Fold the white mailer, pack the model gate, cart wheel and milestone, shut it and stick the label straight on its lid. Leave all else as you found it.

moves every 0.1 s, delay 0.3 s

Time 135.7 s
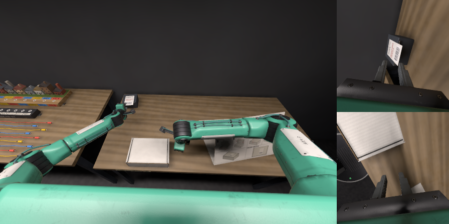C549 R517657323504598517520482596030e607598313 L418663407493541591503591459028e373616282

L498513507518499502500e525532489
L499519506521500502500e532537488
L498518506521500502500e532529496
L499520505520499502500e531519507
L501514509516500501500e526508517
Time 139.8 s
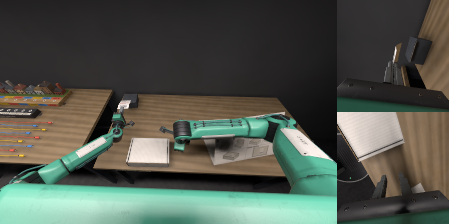C549 R517657323504598517520482596030e607598313 L419654393491500600500600500000e372625265

B457482545
B466486536
B482492520
hold
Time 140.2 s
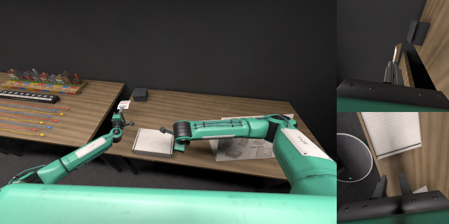C549 R517656323504598518520482596030e609598314 L419653392491500600500600500000e372625270

L500503505
hold
hold
hold
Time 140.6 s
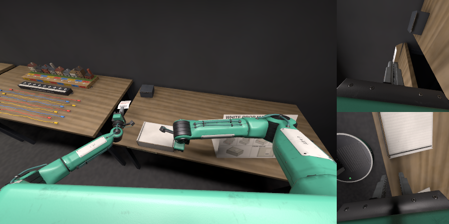C549 R517657324503598517520482596030e607598314 L419654394491500600500600500000e372626266

hold
hold
hold
hold
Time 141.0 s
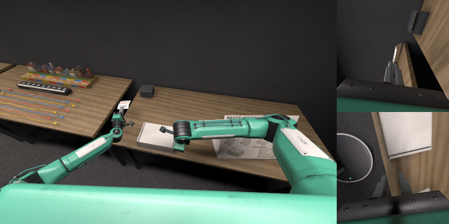C549 R517656323504598518520482596030e607598314 L419654393491500600500600500000e372625265

R499497501500500500470 L503497496
R492489514498500501500 L516492483500502500500
R483481529495500501500 L531487471500504500500
R479476537494499501500 L538485465500504500500
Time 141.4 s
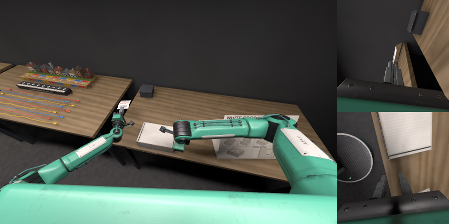C549 R517657323504598517520482596028e607598313 L419654393491500600500600500000e372625265

R478475538495499501500 L539484464500504500500
R479476537495500502500 L538483464501505500500e499502492
R479476537494500502500 L538483464501505500500
R478475538494499501500 L540487463500505500500
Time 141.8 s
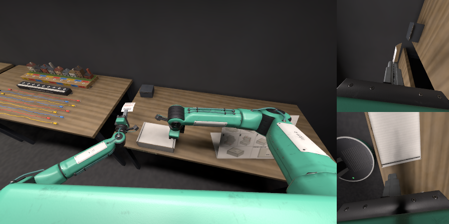C549 R510649336502599510519489598000e601594318 L431649381496501600500600499000e371626261

R480477535495499501500 L540492464500505500500
R488485521 L539501464501505500500
L539508464501505500500e514514490
L540514464500505500500e516515490
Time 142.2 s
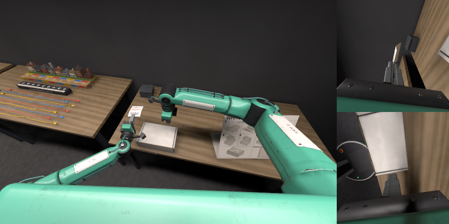C549 R500639353501600501518499598000e590588325 L448643366503501600500600499000e372627256

L538516465500505500500e517515490
L537518465501505500500e518515489
L537519466501505500500e520515489
L537519466500504500500e521515489
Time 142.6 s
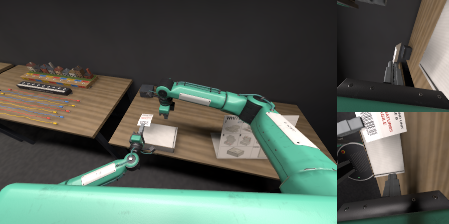C549 R498636356500600500518500598000e585586327 L465648351510500599500600500000e377634252

L535517468500504500500
R501499499 L522510479
L508503492
hold
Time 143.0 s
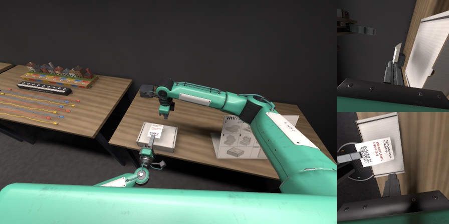C549 R498637356500600500518500598000e586586326 L480656336517500599500600500000e386640246

hold
hold
hold
R496518501 L503511513
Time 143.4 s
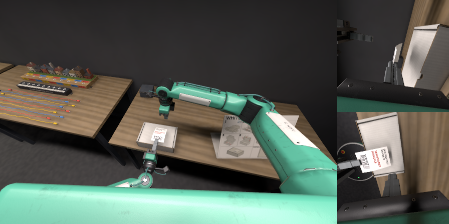C549 R498637356500600500518500598000e585586327 L484658333518500598500600500000e389642244

R491537503 L505523525
R489547504e485519496 L504524521
R489546504e484518496 L501518508
R489544503e483519495 L500513500
